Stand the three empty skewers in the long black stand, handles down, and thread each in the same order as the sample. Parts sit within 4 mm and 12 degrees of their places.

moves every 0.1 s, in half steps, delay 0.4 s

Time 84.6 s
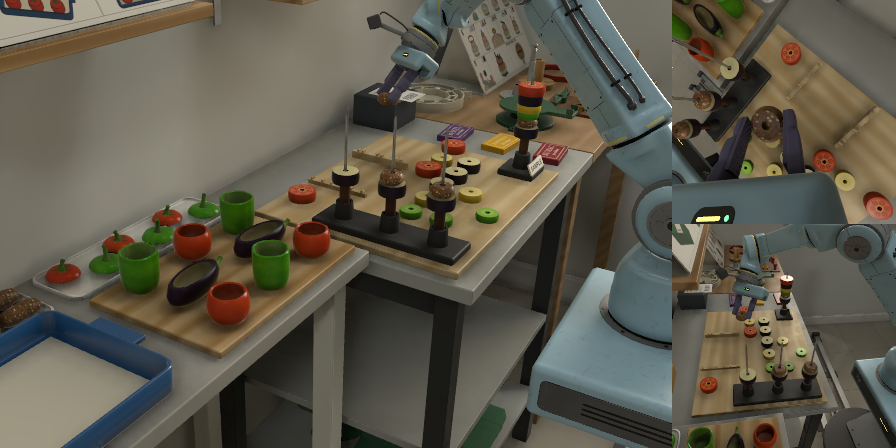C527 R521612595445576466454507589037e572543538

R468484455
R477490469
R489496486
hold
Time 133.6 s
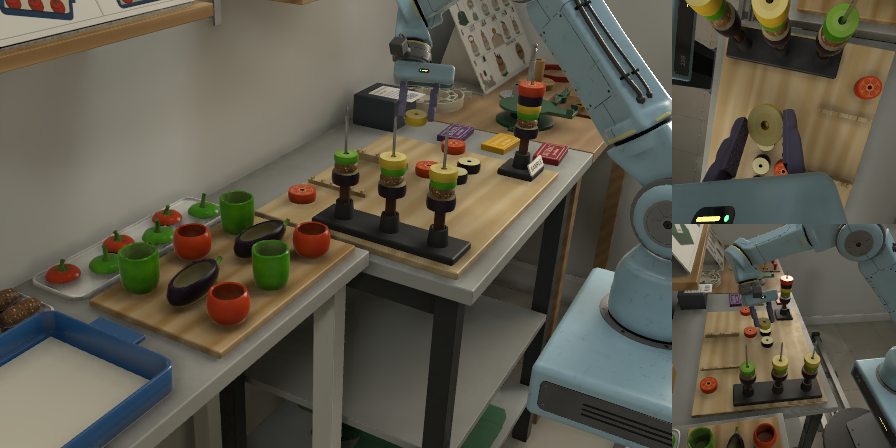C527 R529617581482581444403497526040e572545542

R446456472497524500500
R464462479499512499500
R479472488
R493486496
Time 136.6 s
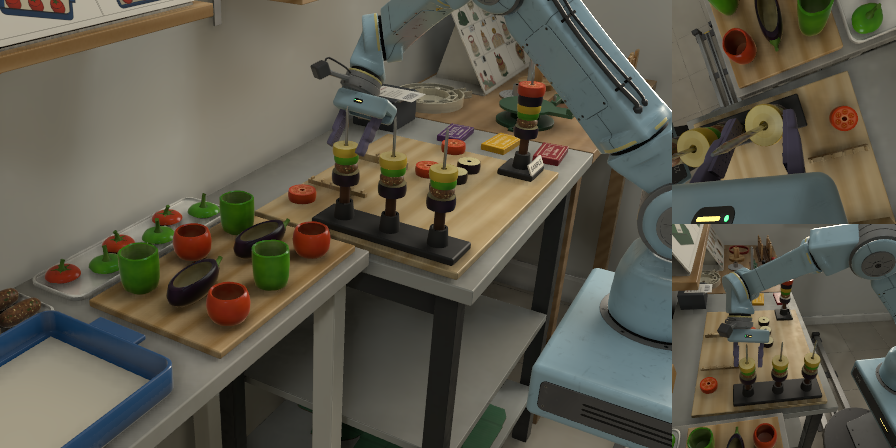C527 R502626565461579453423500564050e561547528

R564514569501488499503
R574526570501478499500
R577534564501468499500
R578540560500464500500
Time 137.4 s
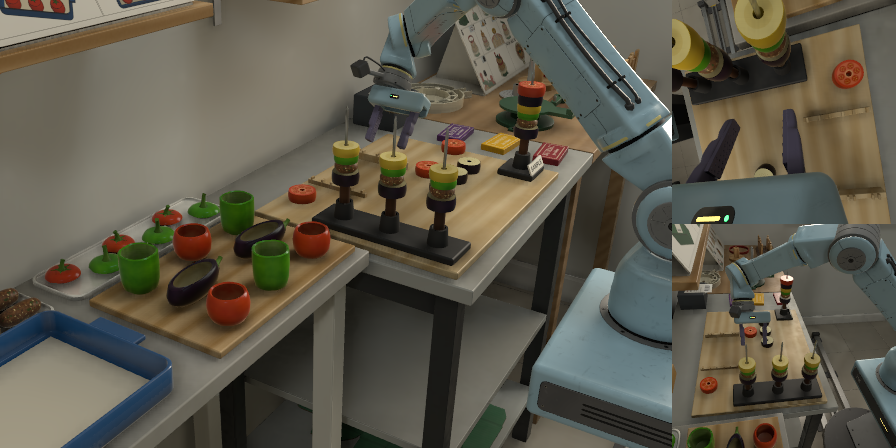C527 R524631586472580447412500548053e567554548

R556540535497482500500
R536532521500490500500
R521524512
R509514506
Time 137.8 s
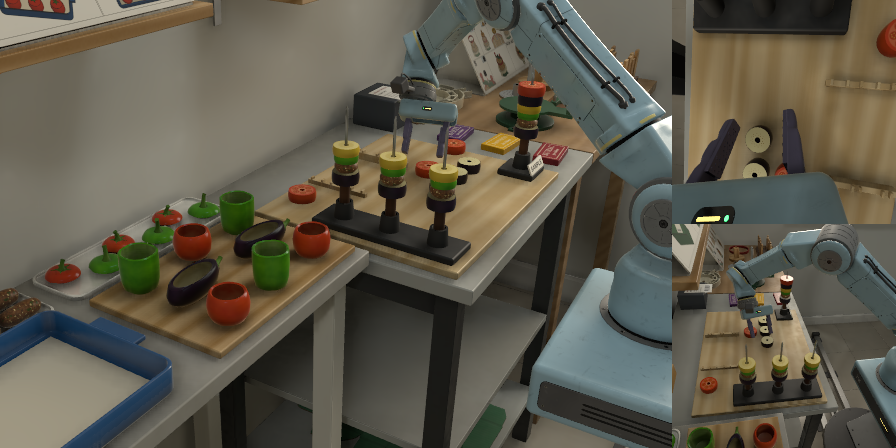C527 R541642597486579440402500522053e572562562

R503504503500500500500
R500500500
hold
hold
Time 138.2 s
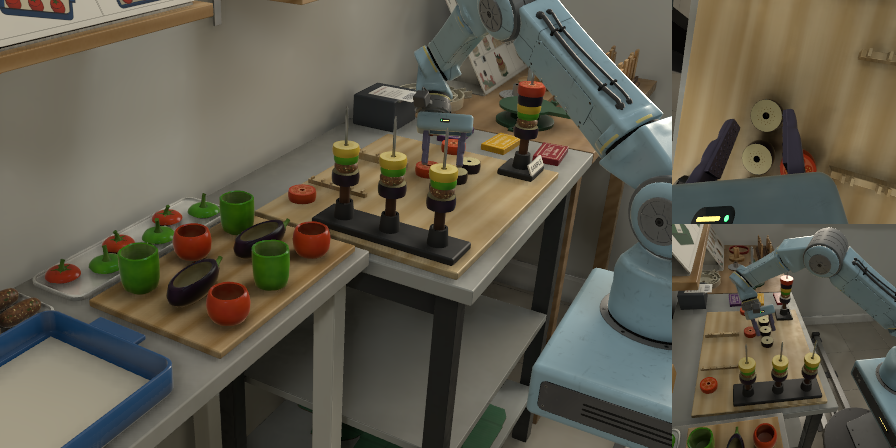C527 R548648602490579439401500516053e573566566

hold
R499522493
R497542486
R497546486
R500534492e483516500
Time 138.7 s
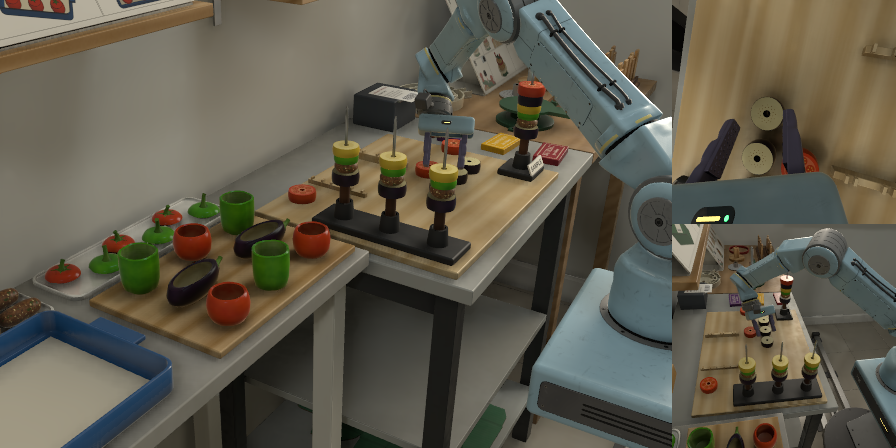C527 R548649602490579439401500516053e573566566

R501520496e487510499
R500510497e496504499
hold
hold
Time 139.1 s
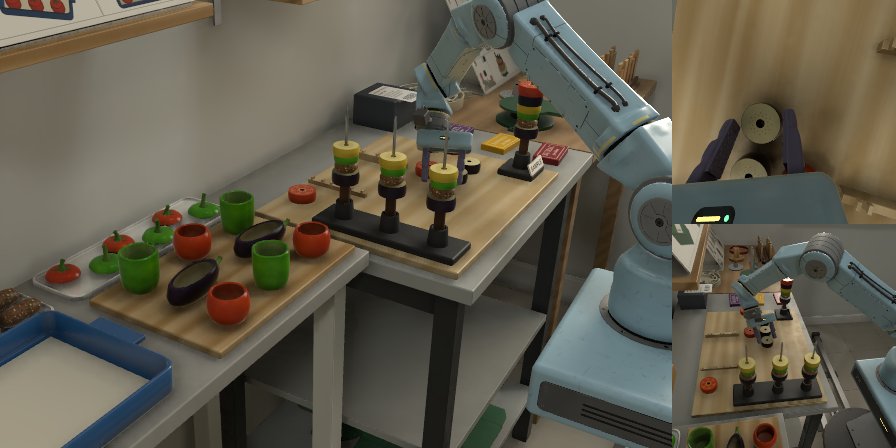C527 R548657599490579439401500516053e571569566

R500500500500500500488
R500500500
hold
hold
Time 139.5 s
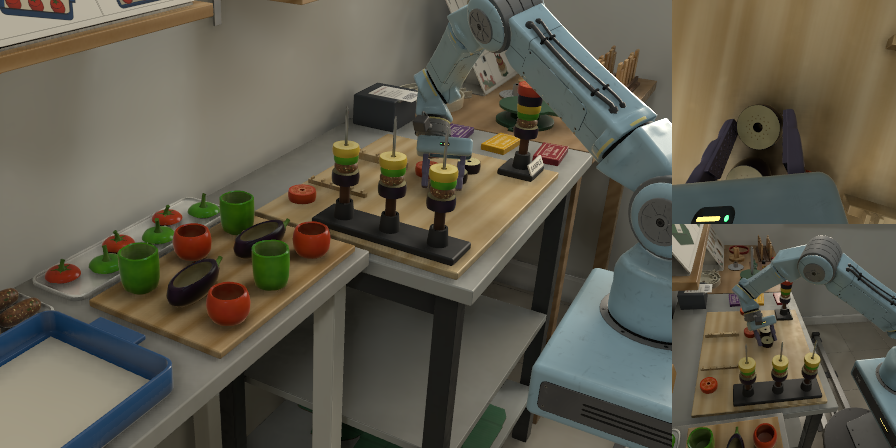C527 R548658599490579439401500516053e570570566

hold
R500500500500500500492
hold
hold
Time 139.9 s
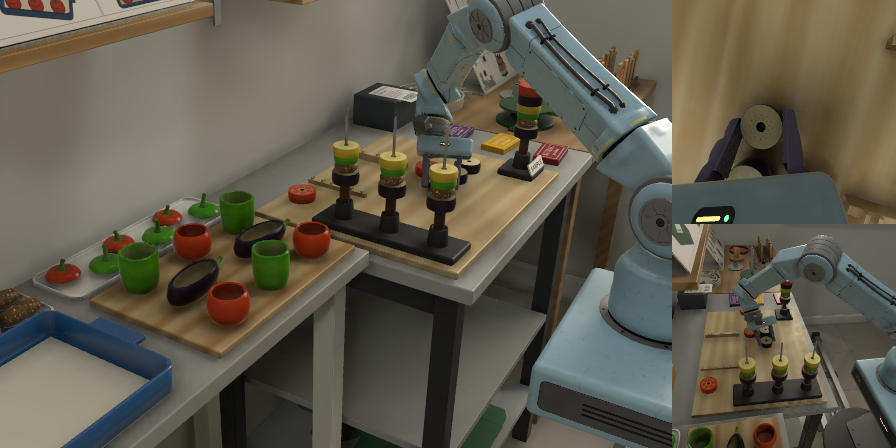C527 R548658599490579439401500516046e570570566

R499474496500500500504
R498444490
R498422473
R499414455499500499500
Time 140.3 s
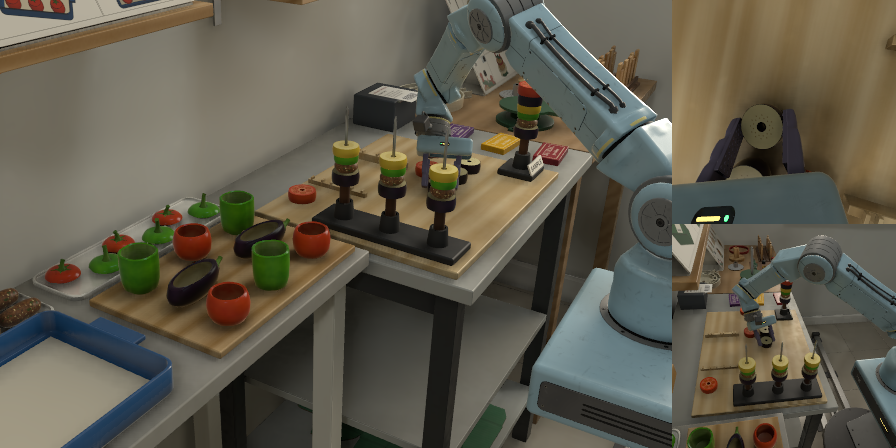C527 R548658599490579439401500516045e570570566

R499410438
R499414429499502499500
R499420421500510500500
R499424418500520500500
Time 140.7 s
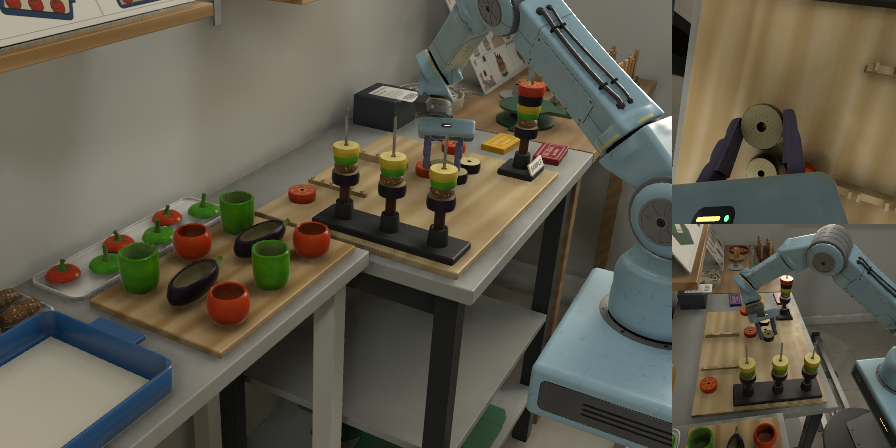C527 R548643593490579439401500516045e573558559

R499424415500526500500
R498426414499530499500
R495428414499532499500
R493434418500530500500
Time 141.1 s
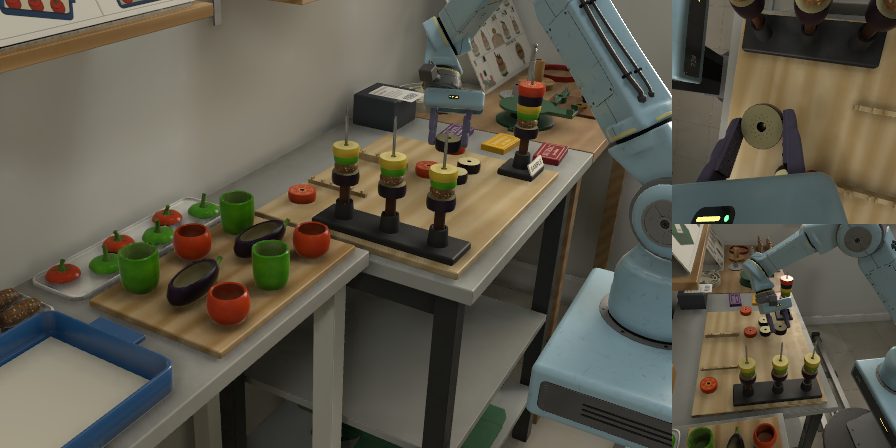C527 R547625577486579441403500524045e579541542

R492442428499524501500
R491450441499518501500
R488466458
R488478472500502500500
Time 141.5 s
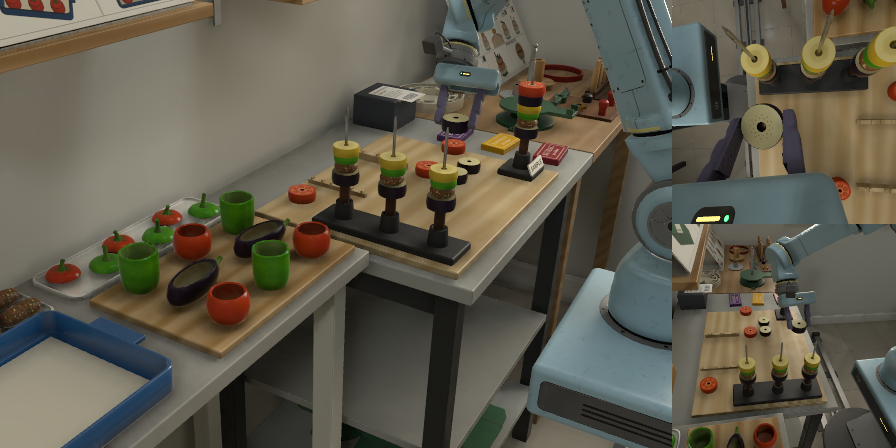C527 R546610558473579445411500545045e591528523

R493490487
hold
hold
hold
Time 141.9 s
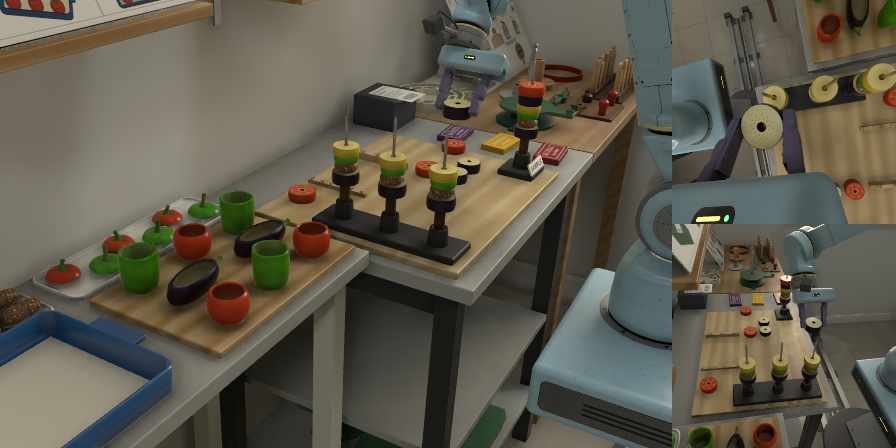C527 R544602548468579447415500552045e599523514

hold
R491500483
R484500468
R484502468
R488508478
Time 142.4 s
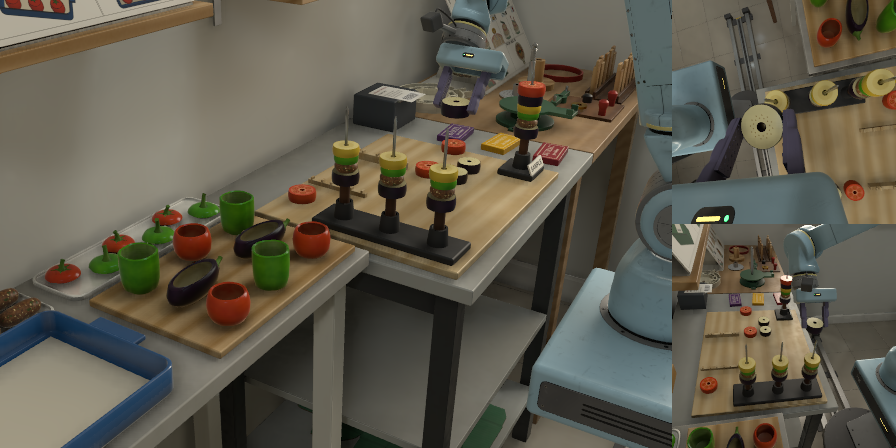C527 R544601548468579447415500552045e599523514

R494516489
R499526496
R500542500
R500556500
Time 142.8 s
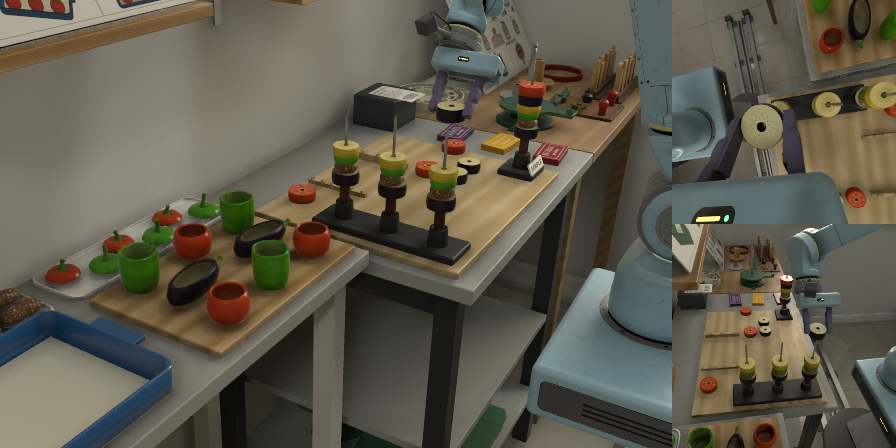C527 R541602542468579447415500552045e600522511

R500558500
R500554500
R500542500
R500530500e476510505
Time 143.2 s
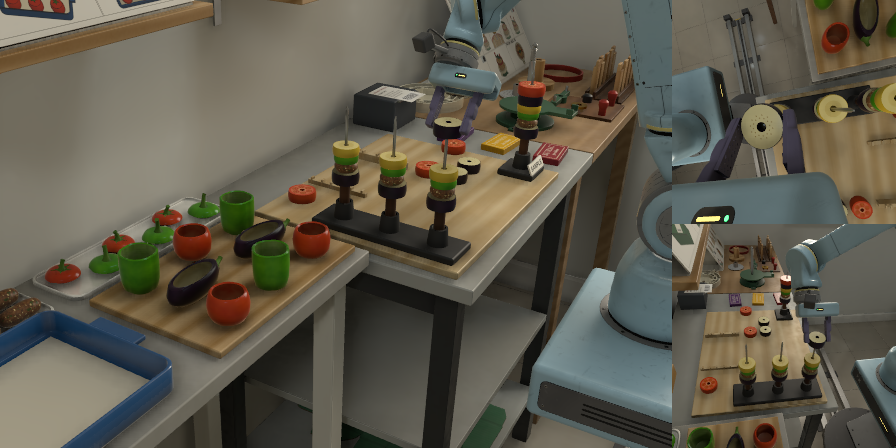C527 R541611541468579447415500552045e596524513

R501518501
R500508500500500500510
R500502500500500500507
hold
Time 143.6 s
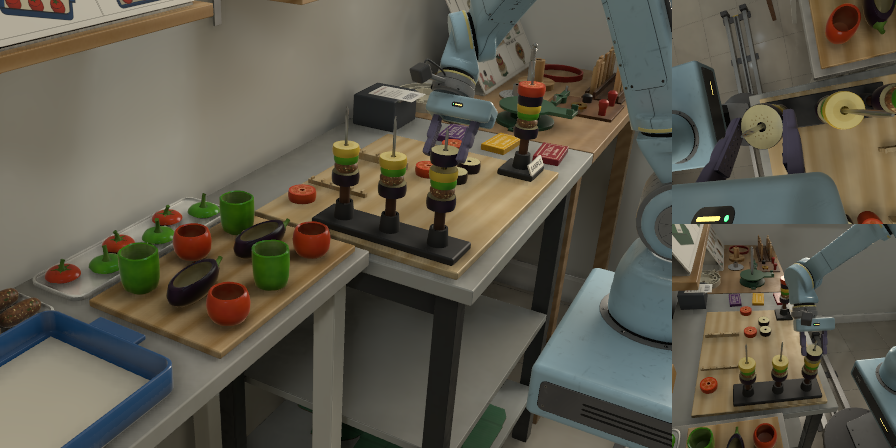C527 R541620541468579447415500552045e590526516

hold
hold
hold
hold
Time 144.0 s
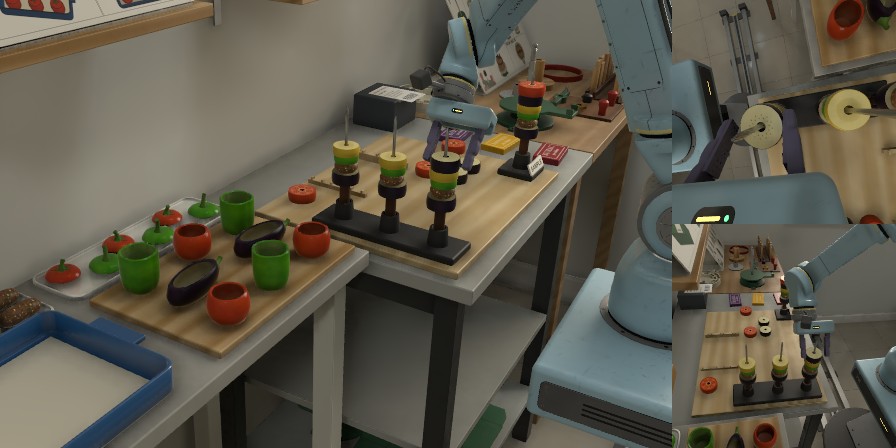C527 R540622541468579447415500552055e589527516

hold
R509500523
R518502548
R522510572501492499500
R522518586501484499500
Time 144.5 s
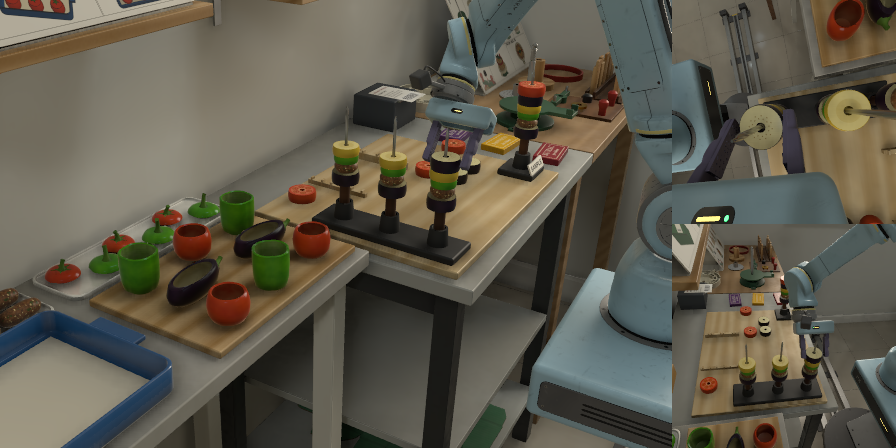C527 R540621541468579447415500552052e589527516

R519526592504476499500
R519530589504468499500
R517532586503464500500
R517534589501464499500
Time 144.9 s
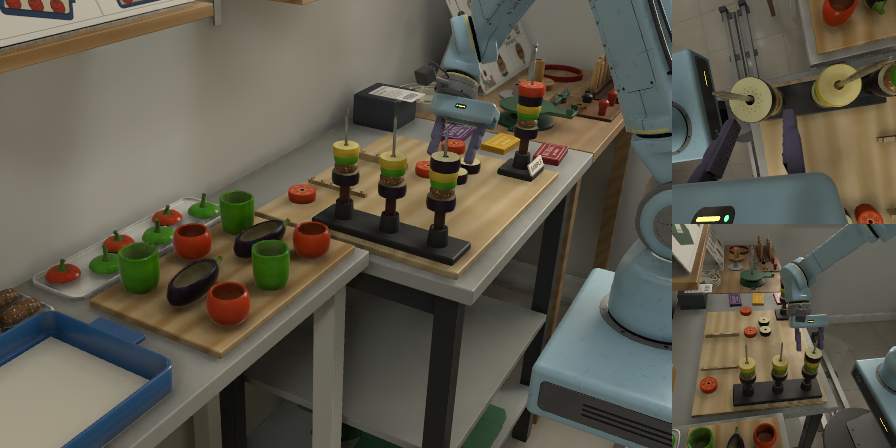C527 R544623553470579447413500549052e585531525

R517534586501464499500
R517536586500464500500
R517536586500464500500
R518536587499464499500
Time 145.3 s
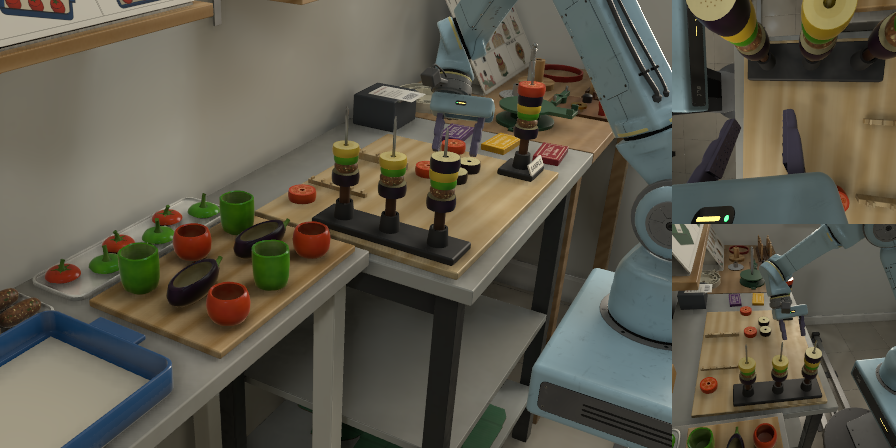C527 R548629572484581443404500527052e578541542

R518536585497466500500
R518538582496468501500
R515536571497476500500
R512532559497486500500
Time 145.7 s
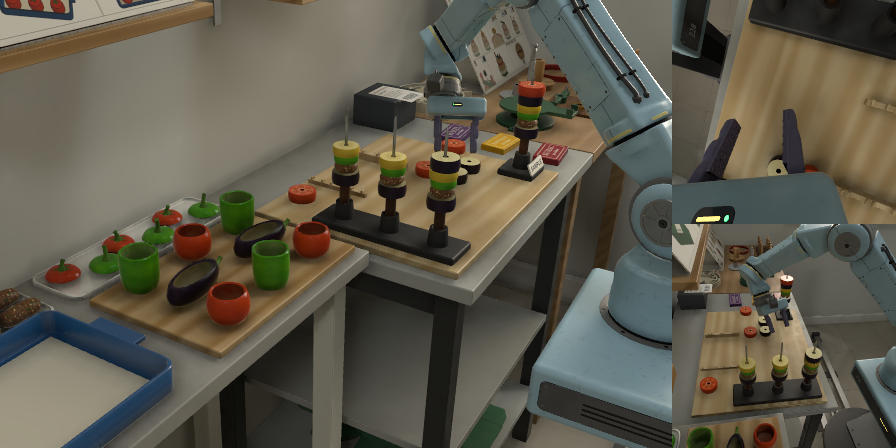C527 R552637591501581441400501499052e575555558

R508526541
R505522524
R502512510
hold
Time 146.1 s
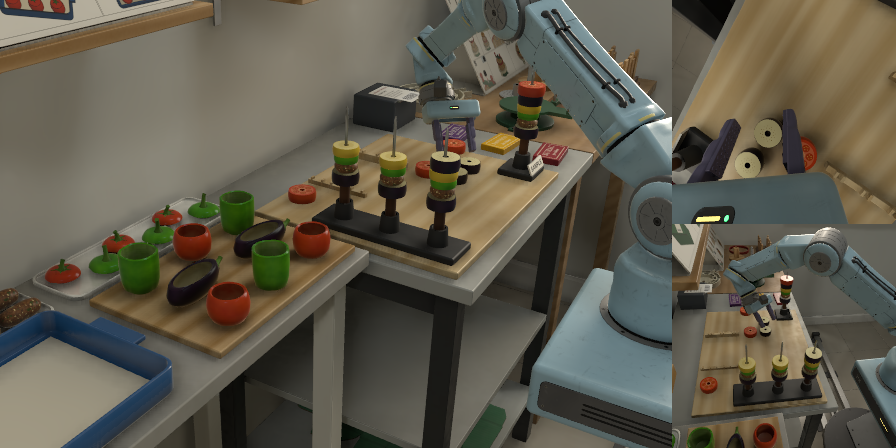C527 R556645608514579440402500478052e576571571

hold
hold
hold
R501522493500498500500
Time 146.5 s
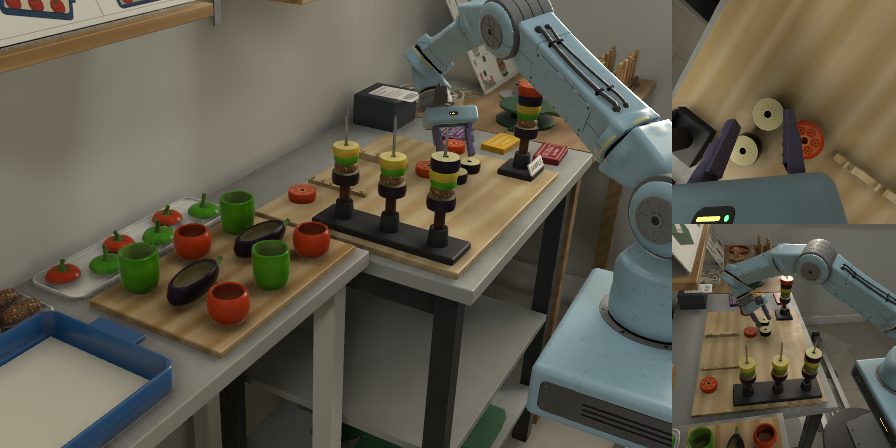C527 R557648613514579440403500477052e576575574

R501544487
R501548487
R503536491
R503520494
R500508497
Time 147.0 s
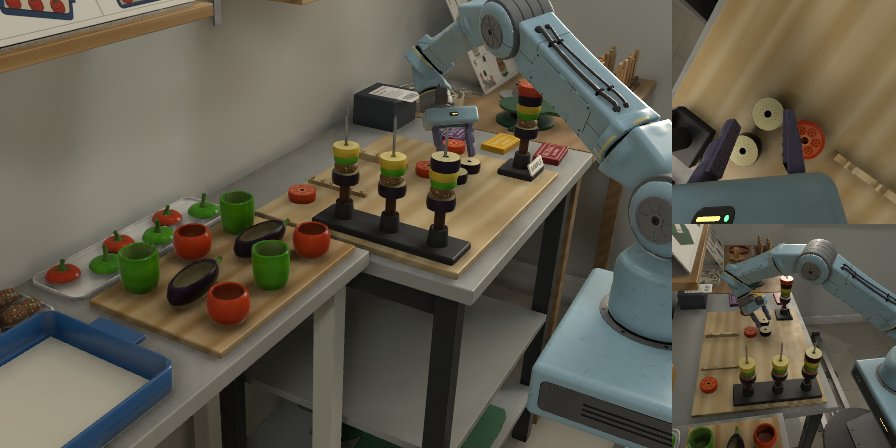C527 R557652612514579440403500477052e575576574

hold
hold
R500500500501500499489
hold
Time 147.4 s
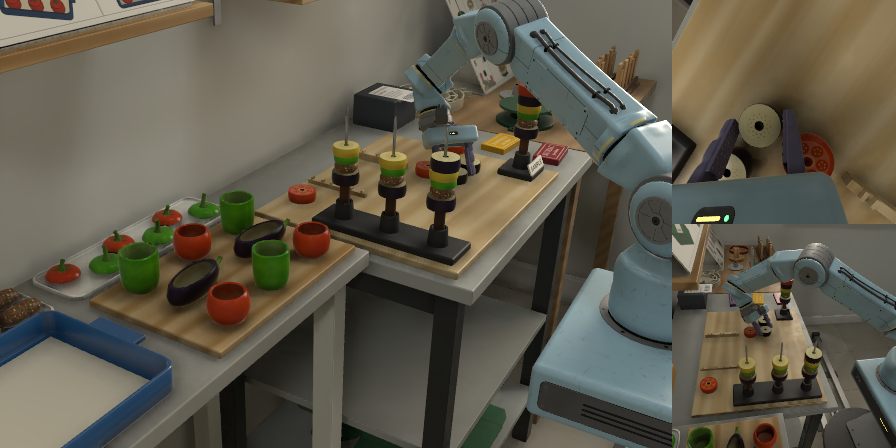C527 R557658610514579440403500477052e575577574

hold
hold
hold
R500500500500500500492
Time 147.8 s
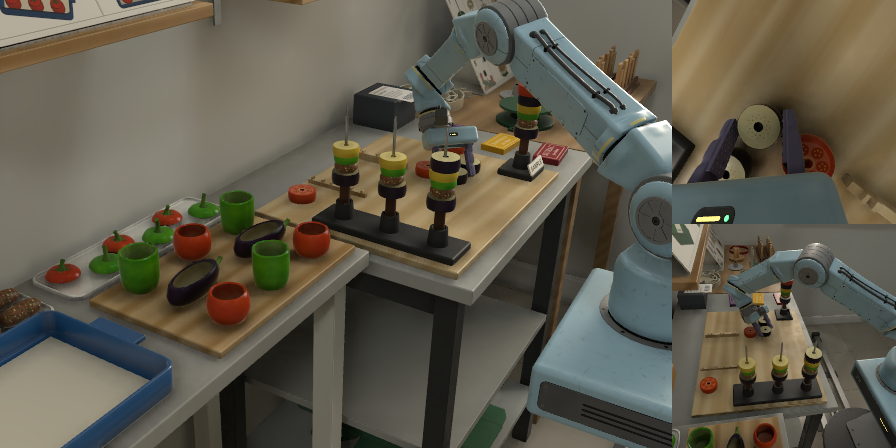C527 R557658610515579440403501477048e574577574

hold
hold
R497476497499500501504
R493448493
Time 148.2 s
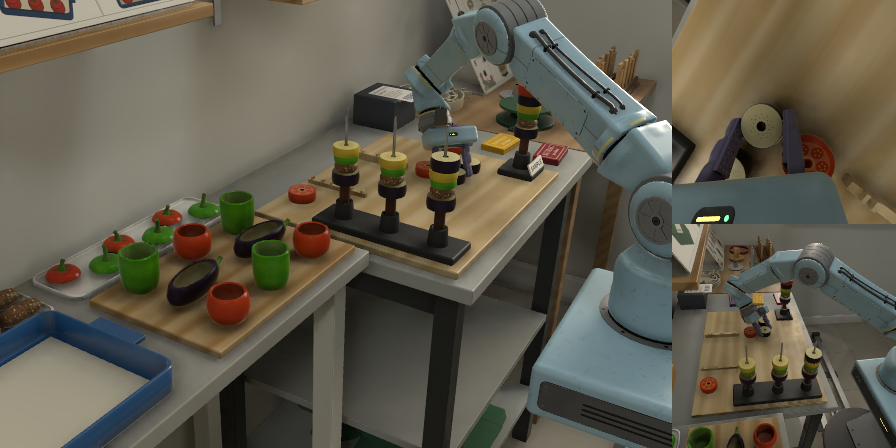C527 R557658610515579440403501477045e574577574

R484426479501508501500
R476420462500516500500
R468418449500526500500e498432448
R463422441500532500500
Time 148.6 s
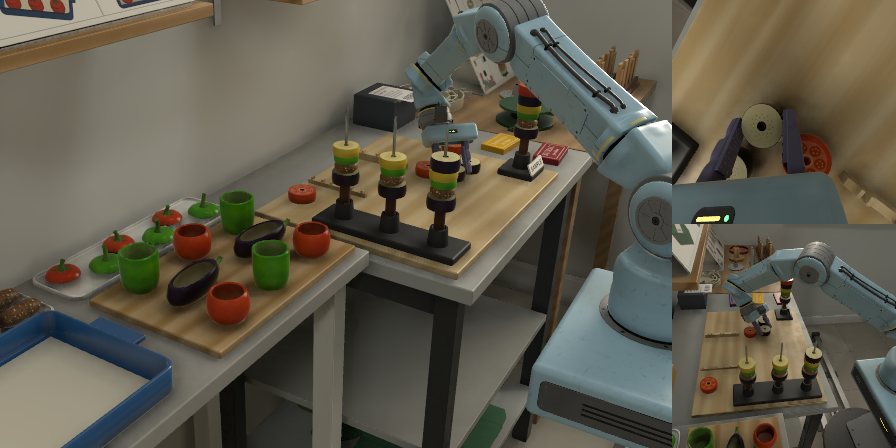C527 R556653609514579440403500477045e575574573

R458426434499536501500
R457430433499536501500
R455436431499536499500
R455438428499536499500
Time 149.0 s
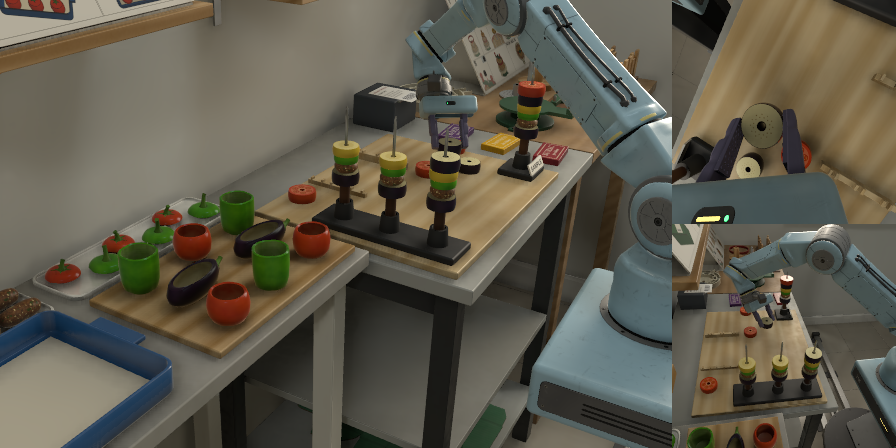C527 R550636599503579439400500495045e575559562

R457438427500536500500
R457440427500536500500
R455440428500534500500
R458442431500532500500
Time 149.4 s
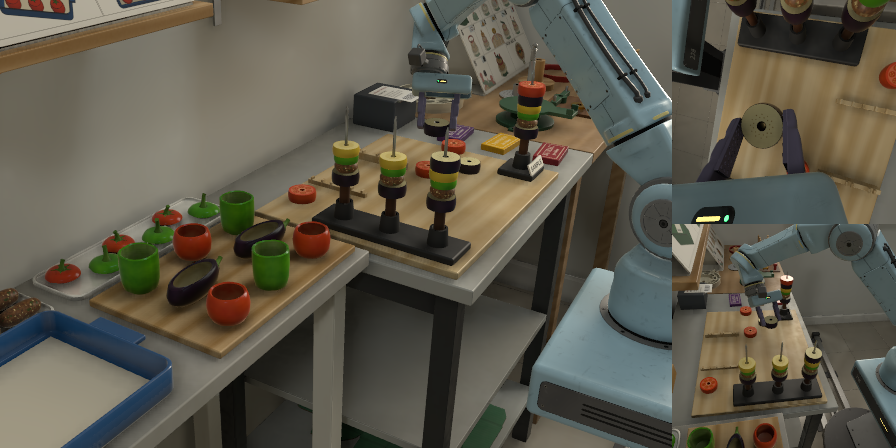C527 R540621584486579440402500522045e576546547

R464450440500524500500
R470462451499514501500
R478472465
R487480476
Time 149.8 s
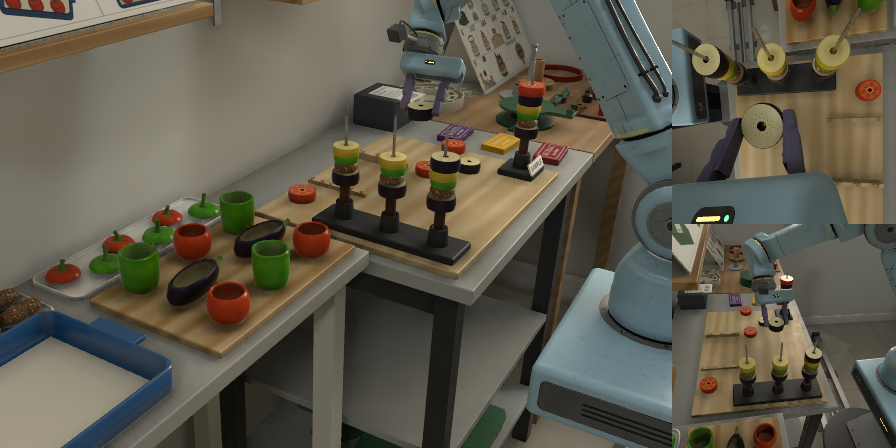C527 R531608568471579446412500547045e580534530

R494492489
hold
R499500499
hold
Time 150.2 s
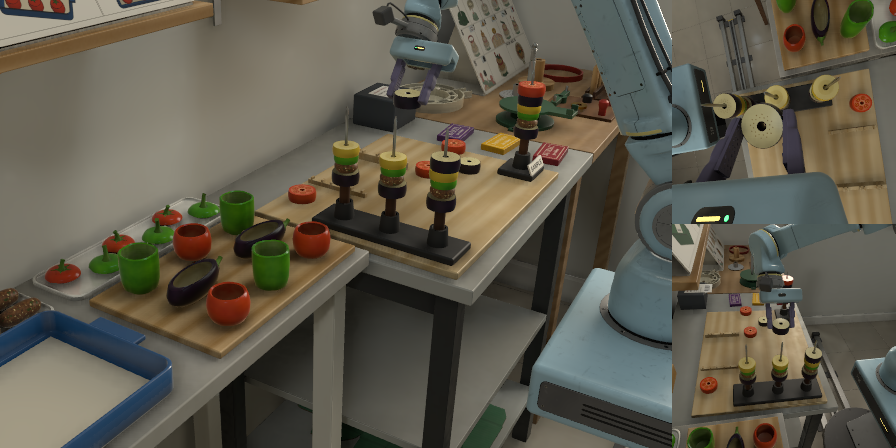C527 R526601560467578447415500552045e583531522

hold
hold
R490500485
R480500469
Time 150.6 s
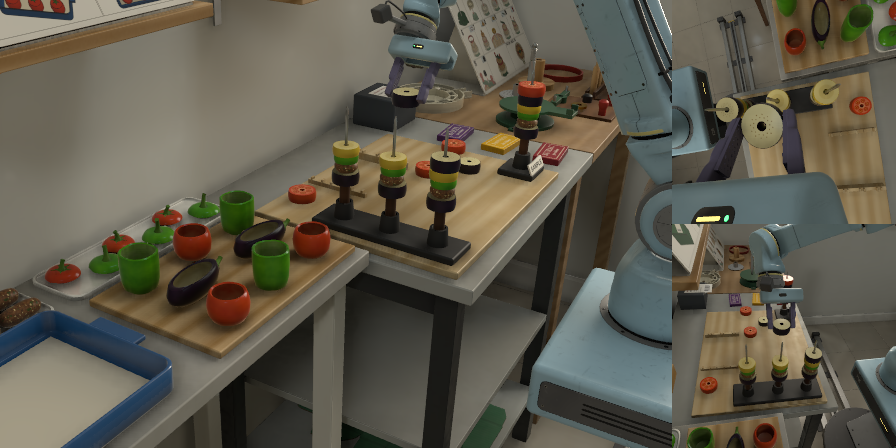C527 R525601559468578447415500552045e583531522

R478502468
R486506478e491500483
R493516490
R497528497
R501544501
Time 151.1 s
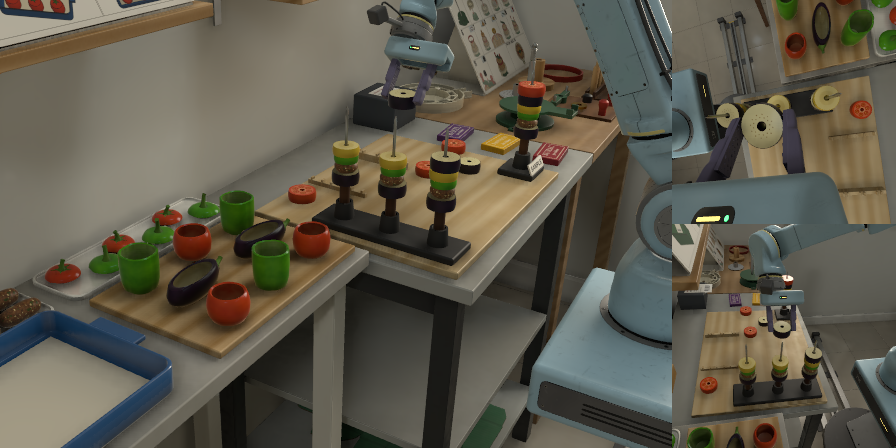C527 R523601555468578447414500552045e583530520

R500556500
R499558499
R500554500
R501542501
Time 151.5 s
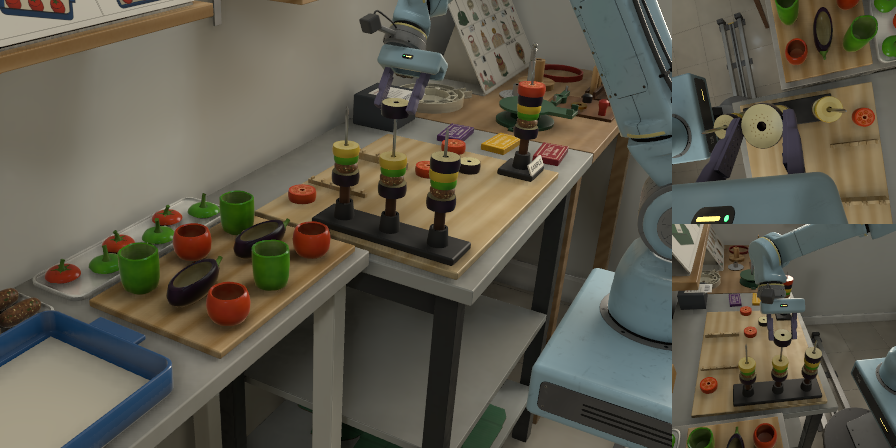C527 R521606553468578447415500552045e580531519

R501530501
R500516500
R500508500501500499510
R500502500501500499507
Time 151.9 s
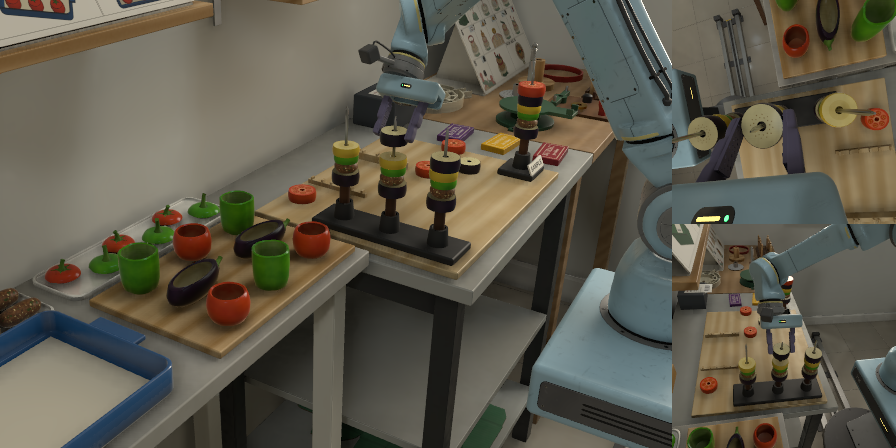C527 R521618553468578447415500552045e575535522

hold
hold
hold
hold
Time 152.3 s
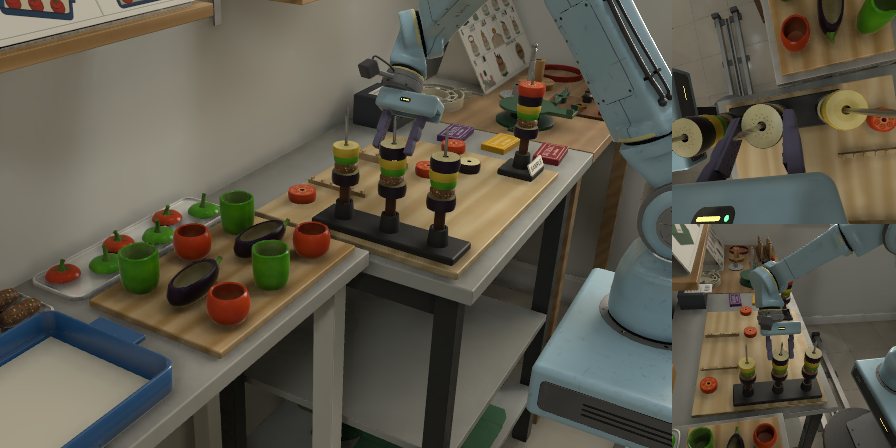C527 R521621553468579447415500552050e574536522

R512500522
R526502548
R538510570500494500500
R545518583503484500500
R549526593503474500500
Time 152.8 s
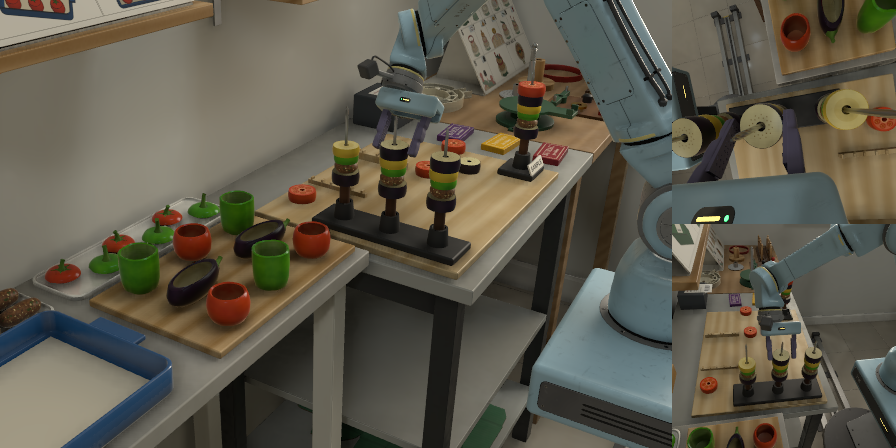C527 R522621555468579448415500552052e574536523

R552530593503468500500
R553534591503466497500
R555536590503464497500
R555538590501462499500
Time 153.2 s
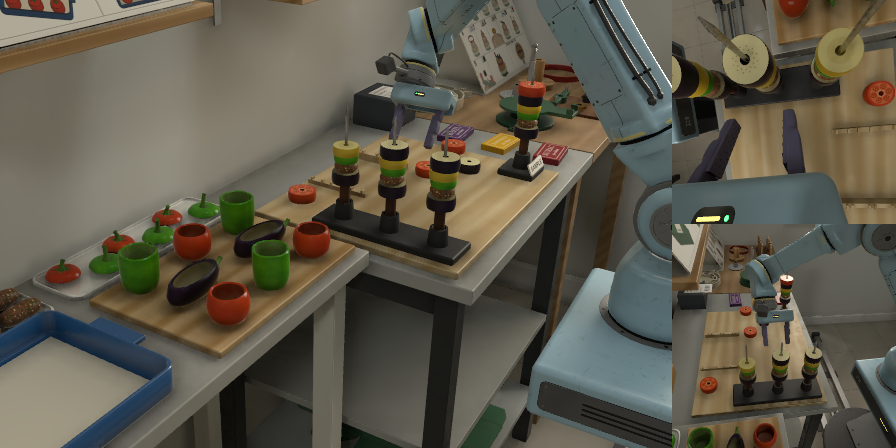C527 R531625572474580445409499542052e573541536

R555536590500464500500
R555536590499464501500
R555536590497464500500
R555538587496466499500
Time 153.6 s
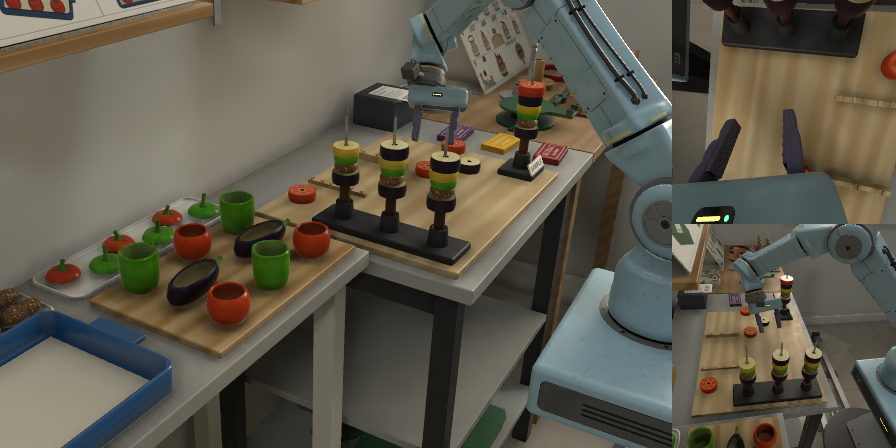C527 R542631590489581442402500519052e574550550

R553538583497470500500
R548538574497478500500
R537532559497486500500
R524526538
